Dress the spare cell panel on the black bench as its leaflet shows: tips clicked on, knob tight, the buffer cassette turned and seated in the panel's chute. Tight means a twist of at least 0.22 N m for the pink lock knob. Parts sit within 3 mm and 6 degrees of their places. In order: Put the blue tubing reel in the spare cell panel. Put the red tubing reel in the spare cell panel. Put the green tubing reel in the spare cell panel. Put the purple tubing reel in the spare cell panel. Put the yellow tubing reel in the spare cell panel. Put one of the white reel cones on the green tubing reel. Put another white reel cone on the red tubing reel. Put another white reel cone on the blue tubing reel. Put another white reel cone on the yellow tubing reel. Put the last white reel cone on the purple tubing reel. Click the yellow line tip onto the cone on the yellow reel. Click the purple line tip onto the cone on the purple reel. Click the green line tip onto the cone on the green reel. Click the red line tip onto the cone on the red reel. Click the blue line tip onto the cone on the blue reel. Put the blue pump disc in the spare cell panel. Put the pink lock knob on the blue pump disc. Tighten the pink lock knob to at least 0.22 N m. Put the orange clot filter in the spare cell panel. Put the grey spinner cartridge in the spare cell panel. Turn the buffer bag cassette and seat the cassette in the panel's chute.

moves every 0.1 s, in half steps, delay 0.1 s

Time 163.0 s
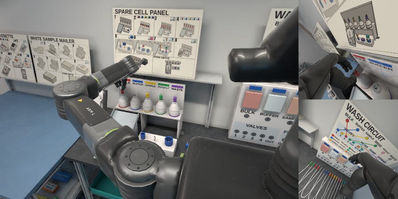C532 R637554380499600500532501595096t515488623i521606624m504606625r487607622l472604602e670556313 L460617472493597523562522425027t515476624i524434625m506434625r490458558l478459553e439574373

L585532423500506500500t500502500i499495500r500500502l500500503
L591538424500506500500r500500502l500500502
L591538424502506500500r500500502e503506505
L589538424502506500500r500500502e513504513
L592540427r500500502l501500501e524508523
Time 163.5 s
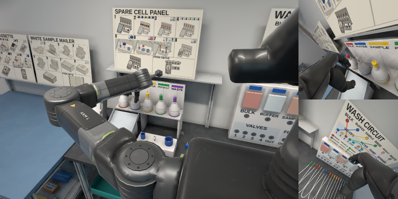C532 R637554380499600500532501595096t515488623i521606624m504606625r487607622l472604602e670556313 L479623454494597525559524422044t515483624i523424625m507424625r490459563l478460558e436576370

L591544434500504500500e532510532
L595548441500506500500
L597552447502508500500r500501501
L596554455502506500500
L596558463502506500500e575528548
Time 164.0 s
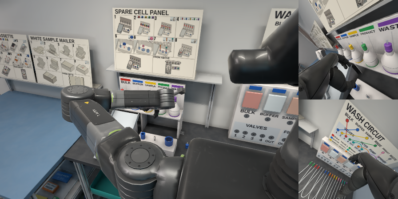C532 R637554380499600500532501595096t515488623i521606624m504606625r487607622l472604602e670556313 L504636437496596527554525420044t515483624i523424625m506424625r490460566l479461559e448581380

L598560469502506500500e583532547
L596562472502506500500e588536541
L595562474502506500500e590542535
L595564474502506500500e595542529
L595564474502506500500
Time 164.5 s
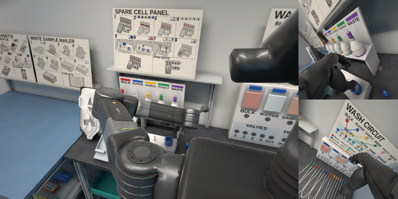C532 R637554380499600500532501595096t515488623i521606624m504606625r487607622l472604602e670556313 L528652430497596529550526418044t515483624i523424625m506424625r490460566l479461559e470590390

L591564475502506500500
L566564483
L537558489
L513538495
hold
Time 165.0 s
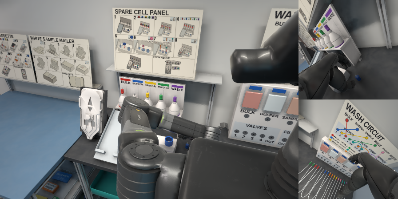C532 R637554380499600500532501595096t515488623i521606624m504606625r487607622l472604602e670556313 L545667426498595530548527417044t515483624i523424625m506424625r490460566l479461559e484600391

hold
hold
hold
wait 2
L496498499
L494498499
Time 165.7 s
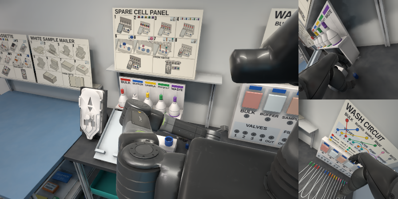C532 R637554380499600500532501595096t515488623i521606624m504606625r487607622l472604602e670556313 L545669426498595530548527417044t515483624i523424625m506424625r490460566l479461559e485601391

hold
hold
hold
L499508504t500497500i500502500m500503500
L498520509500502502500t500495500i500505500m500505500e508504500
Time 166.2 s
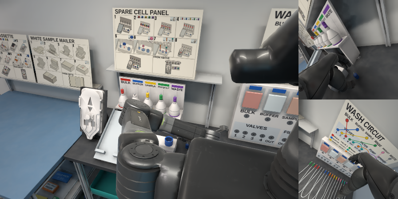C532 R637554380499600500532501595096t515488623i521606624m504606625r487607622l472604602e670556313 L545669426498595530548527417044t515483624i523424625m506424625r490460566l479461559e484601391

L499534513e514510499
L499538513t500496500i500505500m500505500
L498538509t500496500i500504500m500505500
L497530505i500504500m500505500
L499518502t500496500i500504500m500505500
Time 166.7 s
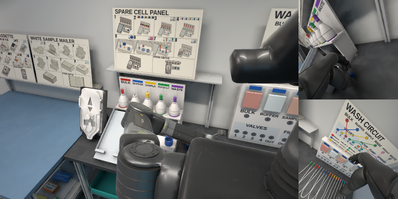C532 R637554380499600500532501595096t515488623i521606624m504606625r487607622l472604602e670556313 L545678429497595530547528416031t515477624i523431625m506432625r490460566l479461559e487604390

L498510500t500496500i500504500m500505500
Lt500496500i500504500m500505500
Lt500496500i500505500m500505500
Lt500496500i500505500m500505500
Lt500496500i500505500m500505500
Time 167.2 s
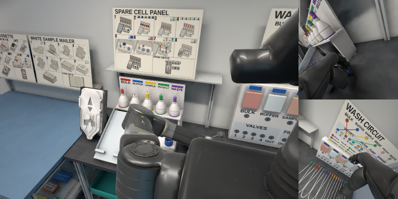C532 R637554380499600500532500595096t515488623i521606624m504606625r487607622l472604602e670556313 L545680430498595530547528416018t515471624i523437625m506439625r490460566l479461559e487606390

Lt500496500i500505500m500505500
Lt500496500i500505500m500505500
Lt499500500i500505500m500500499
Lt500499500i500502500m500502499
Lt500494498i500502499m500503498
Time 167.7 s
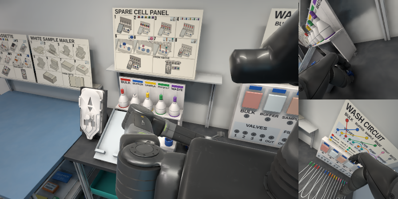C532 R637554380499600500532501595096t515488623i521606624m504606625r487607622l472604602e670556313 L545680430498595530547528416011t515469625i524443626m507443625r490460566l479461559e487606390

Lt501488497i499502498m499506498r500500497l500500498
Lt501489497m499505498
L500500498i499503499r500500497l501500497
Lt500492498r500500497
Lr500500497l501500498
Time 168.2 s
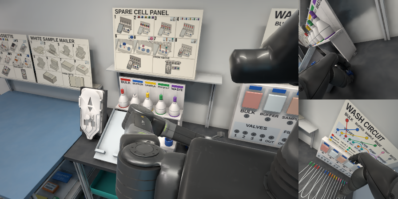C532 R637554380499600500532501595096t515488623i521606624m504606625r487607622l472604602e670556313 L545680430498595530547528416009t516467624i523443625m506444625r490460563l479460557e487606390

Li499504499r500500497l500500498
hold
Lr500499497l500500498
L496482499
L489454498
L472428504500498498500m500504499r499499499l500499499e463456509
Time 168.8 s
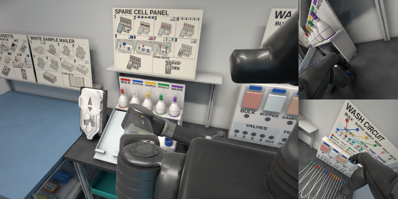C532 R637554380499600500532501595096t515488623i521606624m504606625r487607622l472604602e670556313 L545678429498595530547528416009t516468624i523443625m506444625r491459558l479460553e487606390

L447416510498496499500e444444507
L426414515496494499500e424440499
L416418517496494499500t500491497r500499499l500499499e416444491
L412418520496494499500
L414422520496494501500i500504498m500505498r500499499l500499499
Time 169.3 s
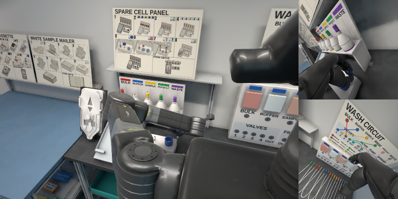C532 R637554380499600500532501595096t515488623i521606624m504606625r487607622l472604602e670556313 L529658433498596528551525417009t516467624i523443625m506444626r490458557l478459552e471593390

L415420524496492501500t499492498m500504498r500499499
L416422528496492499500i500504499e429452469
L416426536496492499500i499503499
L416428546496494499500
L418434556496494499500
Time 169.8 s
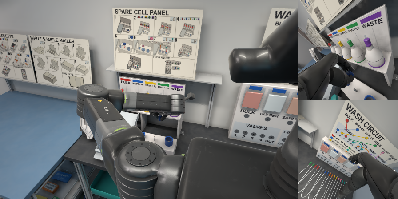C532 R637554380499600500532500595096t515488623i521606624m504606625r487607622l472604602e670556313 L506638442497597524556521420009t515468624i524444625m506444625r490457556l478458551e450580381

L420440562496492501500
L422444569496492501500
L426446572498494499500e488478493
L427446574498494499500
L427446576498494500500t501490497m500505498
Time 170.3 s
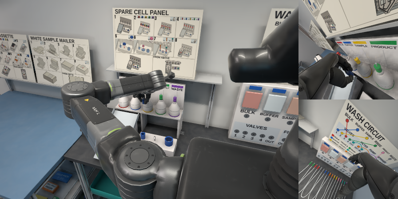C532 R637554380499600500532501595096t515488623i521606624m504606625r487607622l472604602e670556313 L489625457496598520560518422009t515468624i523444625m506444625r490457556l478458551e445576377

L441462571498494500500t501489497i499504499
L463486564498496500500t501488497i499505499m500506498
L486502544
L499504521i499505498
hold
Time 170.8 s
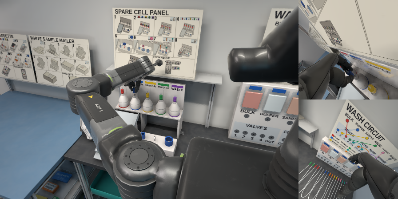C532 R637554380499600500532501595096t515488623i521606624m504606625r487607622l472604602e670556313 L478621473496598517563516424008t515467625i523443626m506444626r490457556l478458551e448574380

hold
Lt501490497i499504499
hold
hold
Lm500505497
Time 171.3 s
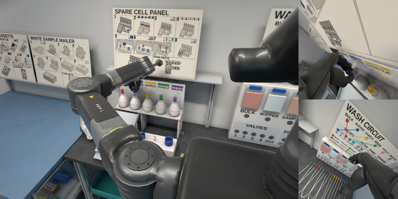C532 R637554380499600500532500595096t515488623i521606624m504606625r487607622l472604602e670556313 L478620473495598518563517424009t515467625i523443625m506444626r490457556l478458551e449575380

L503498497
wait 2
L501496498
hold
L501498498
L500502498504500501500
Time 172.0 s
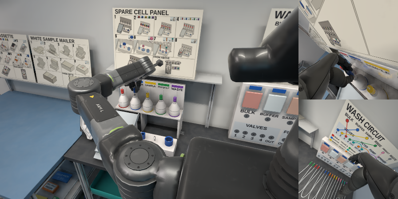C532 R637554380499600500532501595096t515488623i521606624m504606625r487607622l472604602e670556313 L478621473495598518563517424009t515467625i523443625m507444625r490457556l478458551e449575381

L498508499507500503500
L498510499
L498512499
L500512498
L500512498
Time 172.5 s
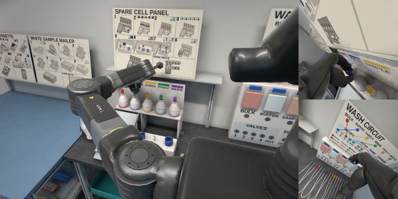C532 R637554380499600500532501595096t515488623i521606624m504606625r487607622l472604602e670556313 L478623473494598521563520424009t515467625i523443625m507444625r490457556l478458551e449576380

L500508498
L500502498
Lt501488496m499505498
Li499505498
hold
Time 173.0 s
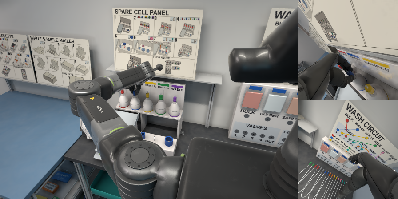C532 R637554380499600500532500595096t515488623i521606624m504606625r487607622l472604602e670556313 L478625473494598521563520425009t516467624i523443625m507444625r490457556l478458551e449577380

L500500498t501483494i499508497m499508497
L500502498t501484495i499507497
L500506498t501483495i499508497
L500508498t501481494i498509497m500509496
L500512498t502479492i498509496m500510495e500496500
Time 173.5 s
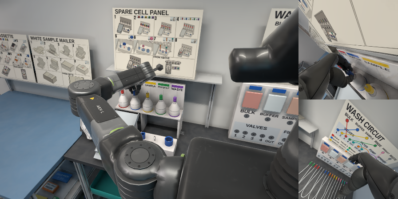C532 R637554380499600500532500595096t515488623i521606624m504606625r487607622l472604602e670556313 L478625473494598521563520425007t516466624i524444625m506444625r490457556l478458551e449577380

L500514498t502478492i498510496
L500514500
Lt501479492
L498510500
L498504500
L498498500
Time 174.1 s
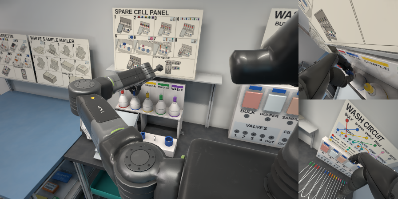C532 R637554380499600500532500595096t515488623i521606624m504606625r487607622l472604602e670556313 L478625473494598521563520425006t516466624i524444625m506444625r490457556l478458551e449576380

L498494500
L500492500
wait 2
L500494498t501489497i498505499m500505498
L500496498t501500500i500501500m500501500
Lt500501500i500499500m500499500
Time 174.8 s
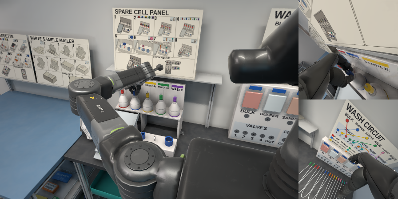C532 R637554380499600500532501595096t515488623i521606624m504606625r487607622l472604602e670556313 L478625473494598520563520425010t516468625i524443625m506444626r490457556l478458551e449576380

L500496498t500501500i500499500m500498500
L500480498t500501499i500498499m500497499
L496460493t500502500i500497500m500497500
L486446468t499508500i500490500m500490500r500500503l501502502
L477452437t499513499i500485500m500485500r500501504l500501503
L491486416496500499500t499516500i500482500m500482500r500502507l501502506
